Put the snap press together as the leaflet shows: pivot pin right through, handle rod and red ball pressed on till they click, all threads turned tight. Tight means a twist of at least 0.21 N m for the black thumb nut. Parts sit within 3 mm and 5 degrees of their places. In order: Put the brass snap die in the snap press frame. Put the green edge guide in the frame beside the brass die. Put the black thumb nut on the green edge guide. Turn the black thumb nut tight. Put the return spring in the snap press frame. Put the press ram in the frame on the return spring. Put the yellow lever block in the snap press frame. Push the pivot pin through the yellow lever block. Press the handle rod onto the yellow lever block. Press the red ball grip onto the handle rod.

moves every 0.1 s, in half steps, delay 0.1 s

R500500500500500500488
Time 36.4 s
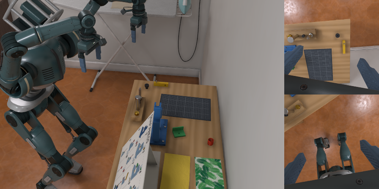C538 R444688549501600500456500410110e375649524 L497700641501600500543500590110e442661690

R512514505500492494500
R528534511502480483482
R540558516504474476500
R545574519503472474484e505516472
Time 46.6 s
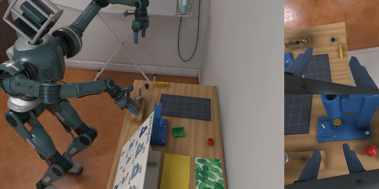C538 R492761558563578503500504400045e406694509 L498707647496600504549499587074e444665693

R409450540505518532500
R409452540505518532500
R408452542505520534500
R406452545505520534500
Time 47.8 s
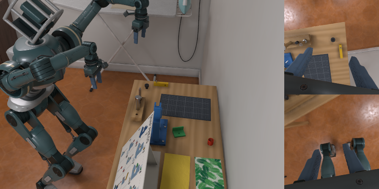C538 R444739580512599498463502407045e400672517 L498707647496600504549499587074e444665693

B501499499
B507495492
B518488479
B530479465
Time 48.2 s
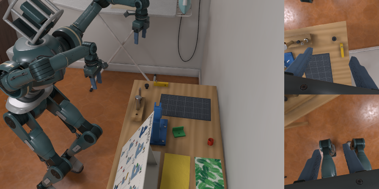C538 R445738577512599498462502408045e400672516 L500707644496600503550499586074e445665691

B540472455
B544468450
B544468450
B539472455
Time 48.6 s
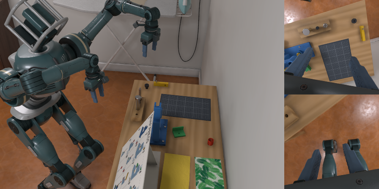C538 R449739547511599496450503414045e397672495 L513707605496600504562499579074e463665663

B529479466
B517488479
B508495490
B511496488
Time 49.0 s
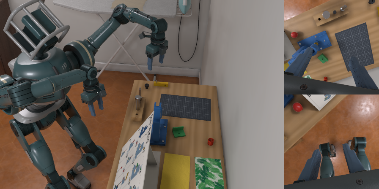C538 R449739526511599496442503418045e392673477 L518707579497600505569498573074e476665637

B524491476
B539485461
B548480451
B552479447
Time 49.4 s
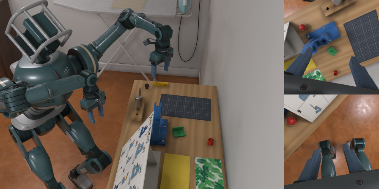C538 R451739510510599494436502424045e390672467 L524707556497600505574499567074e485665621

B549480450
B541483459
B529488471
B513495486
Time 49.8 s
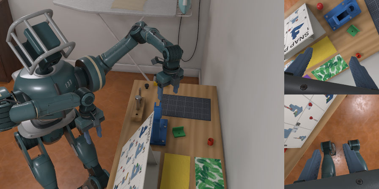C538 R450739480510599494426503433045e384673446 L529707516498600506583499556074e500665584

hold
hold
hold
hold
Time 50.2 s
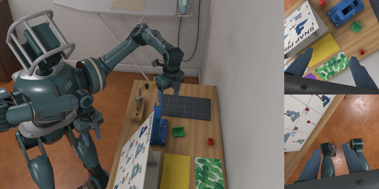C538 R450738479510599493425503434045e382673443 L529707514498600505584499555074e502665578

hold
hold
L511534515504504502500
L524570529506508503500
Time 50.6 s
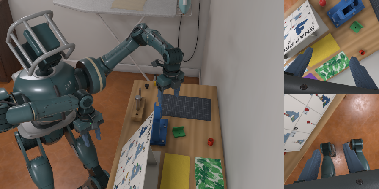C538 R450739478510599493425503434045e382673443 L529707514498600505584499554074e502665579

L530588538510510505500
L528590539511512506500
L528586536513514505500
L530588538513514505500
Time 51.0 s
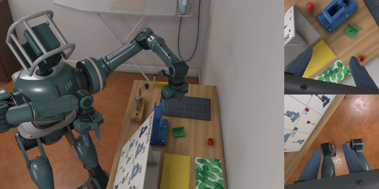C538 R450739478510599493425503434045e382673443 L535726521495599513588498547074e506672582

L528588539514516506500
L528588539514516506500
L528586539514516506500
L530588541514516506500
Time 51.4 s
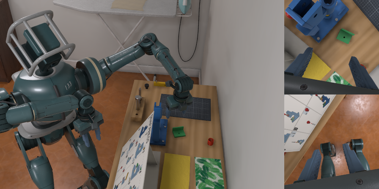C538 R450739478510599493425503434045e382673443 L542745530493597524593498536074e510679582

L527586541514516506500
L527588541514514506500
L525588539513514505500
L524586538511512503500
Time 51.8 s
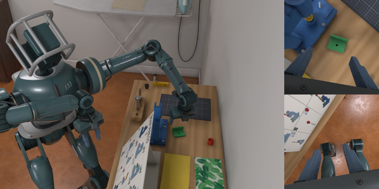C538 R450739478510599493425503434045e382673443 L548765539491593535597499526074e514686579

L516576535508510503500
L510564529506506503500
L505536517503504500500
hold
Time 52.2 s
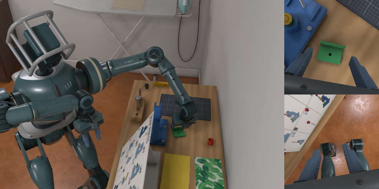C538 R450739478509599493425503434045e382673443 L551780546491591541598501519074e517693575

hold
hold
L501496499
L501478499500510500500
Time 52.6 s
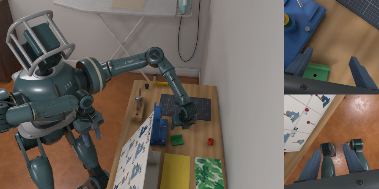C538 R450739478509599493425503434045e382673443 L551780546492591542598500518074e517693575

L503462503500520500500
L502474517500528500500
L500496527500530500500
L501506521500520500500
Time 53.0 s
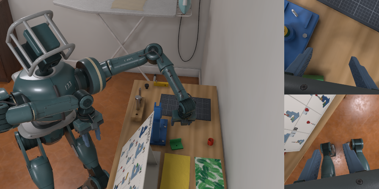C538 R450739478509599493425503434045e382673443 L551775548499591542600500503074e516691579

hold
hold
hold
hold
B503497503
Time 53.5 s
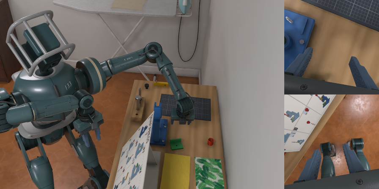C538 R450739478509599493425503434045e382673443 L551776550502591542600500497074e515691583

B509491508
B517485514
B524480519
B529475524
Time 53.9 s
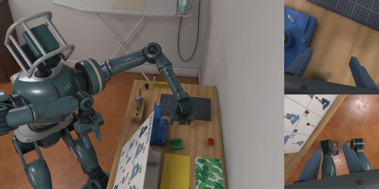C538 R451739475510599493426503432045e384672438 L551776549501591542600500499074e514691580

B534471528
B537468530
B540467532
B540466533
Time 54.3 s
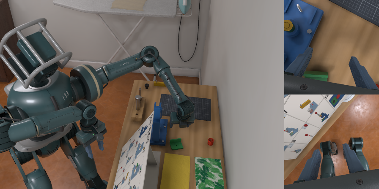C538 R455739461510599494432503427045e392672419 L549776543497591542600500507074e510691572

B540467532
B538468531
B534471528
B530475525
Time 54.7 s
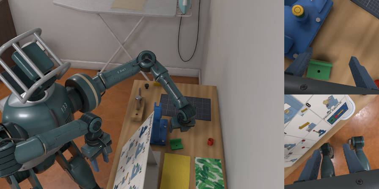C538 R463739445511599495439503421045e403673397 L548776536493591542599500517074e506691561

B525479520
B519484515
B511490510
hold
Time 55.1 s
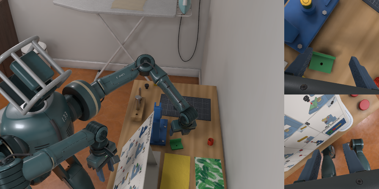C538 R468739435511599496445503417045e412673384 L548776531490591541597500523074e504691554

hold
hold
hold
hold
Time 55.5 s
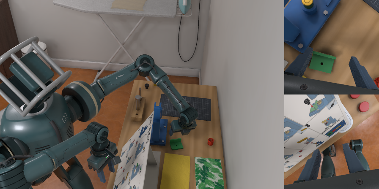C538 R469739435511599496445503416045e413673383 L547776531490591541597500524074e504691553

hold
R504490521499486494500 L502502517489514506487
R508484541496474488500 L504504534479528511474
R511490551494468485500 L500504538472536512500
R512502550494466485500 L498502530469542514471
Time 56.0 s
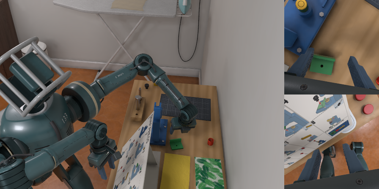C538 R469737439516599496453504412045e414672385 L548776535490593535599505514065e501693559

R510518546497468486500 L494500523467544515500
R509528543498474488500 L493500522468544517476
R505522527498484492500 L492500520466546517500
L493498517465546516492
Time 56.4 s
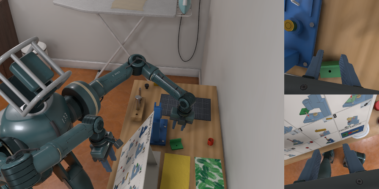C538 R472740449527596498475504403045e418672389 L547776540488598515597515479029e494703573

L490498516465546516500
L490500516468546517500
L490500516470544516500
L489498514470542516500
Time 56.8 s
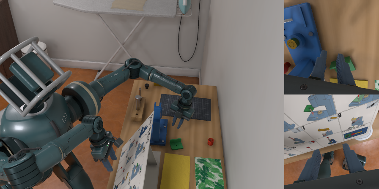C538 R472741451528596498478504403045e419672389 L545776544478597496581516444021e490711578

L489500514471538513500
L491500514474534511500
L493500508486520507500
hold
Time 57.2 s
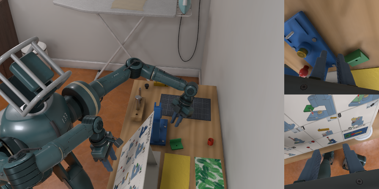C538 R472741451528596498478504403045e419673389 L543776547465592483561509421021e491709576

L500500500
hold
hold
hold
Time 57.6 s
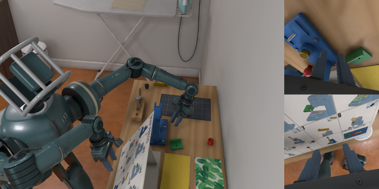C538 R472741450528596498478504403045e419673389 L542776548464592483559508419021e492708576

hold
R499500503
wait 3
B498502496
B493509483
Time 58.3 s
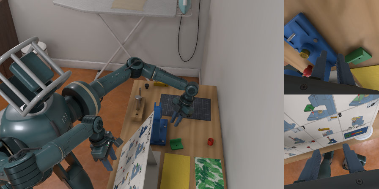C538 R472741451528596498478504403045e419672390 L542776547464592483559508419021e492708576

B487518466
B482525452
B479529443
B479530442
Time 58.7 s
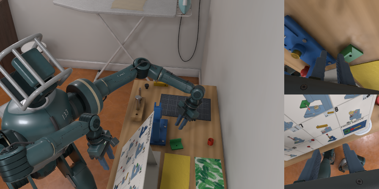C538 R468741452527596495467504406045e411672396 L549776541462592487549508413021e500708575

B481527447
B485521458
B491513475
hold
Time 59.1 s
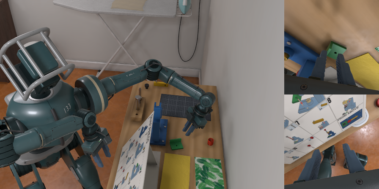C538 R464741455526596491454504411045e397672408 L556776531461592493536508407021e514708571

hold
hold
hold
hold
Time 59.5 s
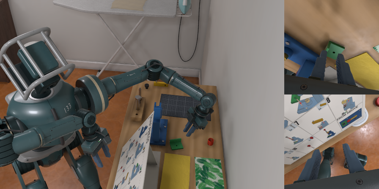C538 R464741455526596491453504412045e397672409 L557776530461592493536508407021e515708571

L497504503494510505500
L494510505488520511500
L493514504485524513500
L493512501485522511500
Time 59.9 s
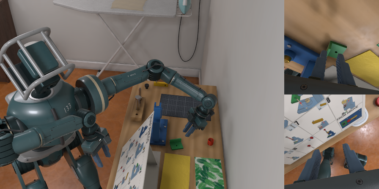C538 R464741455526596491453504412045e397672409 L556778531455589492526505404021e516707569

L496508498490514507500
hold
hold
hold
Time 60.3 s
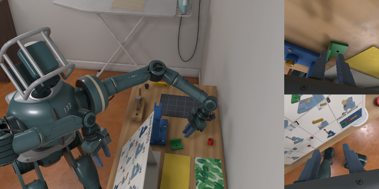C538 R464741455526596491453504412045e397672409 L555779531451587491518500402021e518706565

L486518502
L474536504
L476540503
L483530499
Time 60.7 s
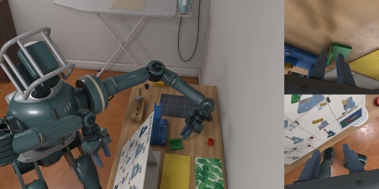C538 R464741455526596491453504412045e397672409 L552784531451586491518500402021e517708567

L487520498503498500500
L493514498
L497508500500500500500
L499502499500500500480
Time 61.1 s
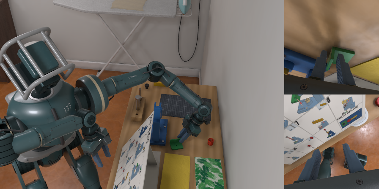C538 R464741455526596491453504412045e397672409 L549788531451587491519501402021e517709568

L499500499
L500500500
hold
hold
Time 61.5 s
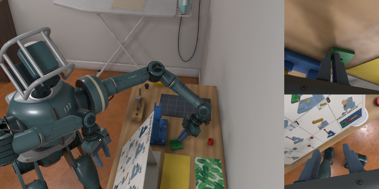C538 R464741455526596491453504412045e397672409 L549788531451587491519501402005e517709568

hold
L500498500
L500486500
L501470501
L511456506499494501500
L523446514499486501500
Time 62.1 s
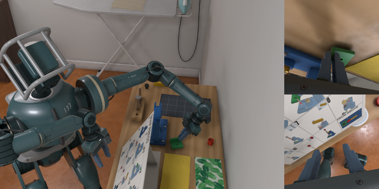C538 R464741455526596491453504412045e397672409 L549785531451587491519501402005e516710570

L538440527500478500500
L549438539500468500500
L550446543500458500500
L543458542500452500500
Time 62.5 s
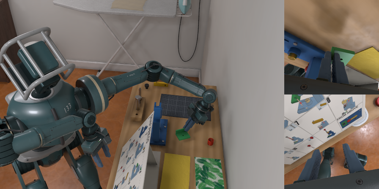C538 R464741455526596491453504412045e397672409 L557773537453587483535500406005e514711573

L535470533501446499500
L524484524503446500500
L515492513500444500500
L510496508500444500500e472568526
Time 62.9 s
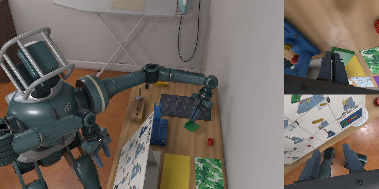C538 R464741455526596491453504412045e397672409 L565766544463587466568501427005e511718577

L503502503500446500500
L499504499500450500500
L496506496500452500500
L495506494500460500500
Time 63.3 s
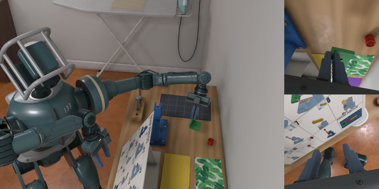C538 R464741455526596491453504412045e397673409 L566766545479587454591500459005e504733582

L496504496500476500500
hold
hold
hold
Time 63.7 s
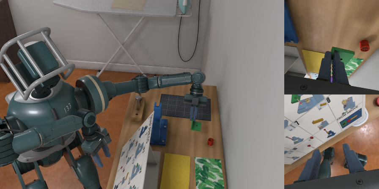C538 R464741455526596491453504412045e397673409 L565767544488587452597501477005e500739584

hold
R500496500 L500496500
R500484500e500484500 L500484500e499482501
R500468500e500466500 L500468500e499464501
R500454500e500456500 L500452500e499454501
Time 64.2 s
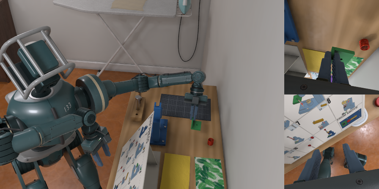C538 R464738455526596491453504412045e397671409 L565765544488587452597501477005e500738584

R500450500e497456500 L499450501e500456500
R500452500e497456500 L500452500e500458500
R500458500e500458500 L499456499e500458500
R500460500e500458500 L499458499e500458500
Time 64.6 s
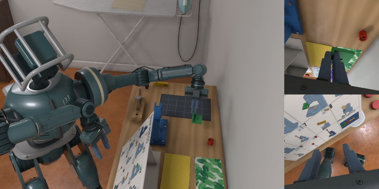C538 R464728455526596491453504412045e396662409 L565754544488587452597500477005e500728584

R500458500e500458500 L500458500e500458500
R500464500e501460499 L500464500e500460500
R500480500e504470499 L500478500e497470500
hold
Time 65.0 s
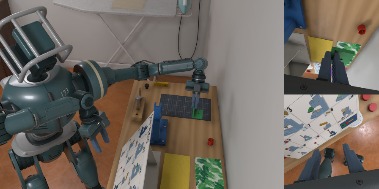C538 R464720455526596491453504412045e396653409 L565746544488587452597501477005e500719584

hold
hold
L500498500
hold
B501499504
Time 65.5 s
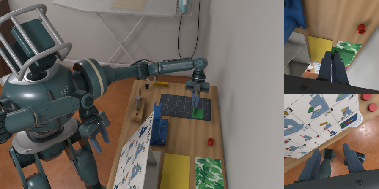C538 R464720455526596491453504412045e397651409 L565746544488587452597501477005e500718584

B502498514
B504497528
B506496542
B507494555
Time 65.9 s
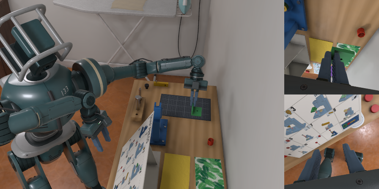C538 R466720457527596492457504410045e401651408 L563746550490587451598501481005e497718587

B509493564
B510492569
B510492573
B510492573
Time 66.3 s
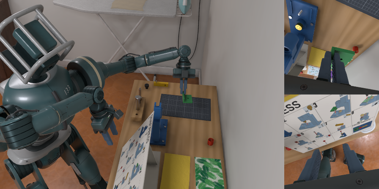C538 R474720466528596497474504404045e419651406 L553746575499587450600500499005e480718599

B509493569
B508494561
B507495552
B506496540
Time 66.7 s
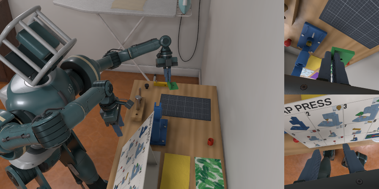C538 R481720478528596503495504400045e439651408 L535746601510587451598500520005e459718610

B504497526
B502498511
hold
hold
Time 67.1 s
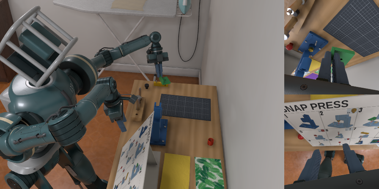C538 R483720483527596505503504400045e448651410 L527746611514587452596501529005e450718613

hold
hold
hold
L485516469500494500500
